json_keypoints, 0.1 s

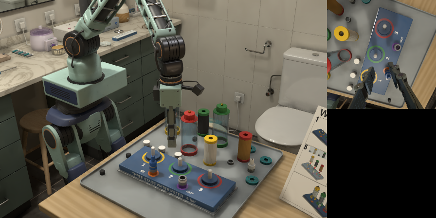R 563 -137 167, 2 -1 -100, 57 -82 1, 39. Base. Camera 1167 -946 794, -55 70 -47, 79 61 -2
{"arm": {"points": [560.4, -136.2, 286.5, 545.8, -112.4, 166.1, 579.4, -161.3, 166.9]}, "base": [0.0, 0.0, 0.000]}

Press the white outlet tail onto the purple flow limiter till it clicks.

{"arm": {"points": [596.9, -97.5, 283.1, 589.1, -71.2, 162.6, 610.7, -126.5, 163.8]}, "base": [-0.1, 0.0, 0.000]}
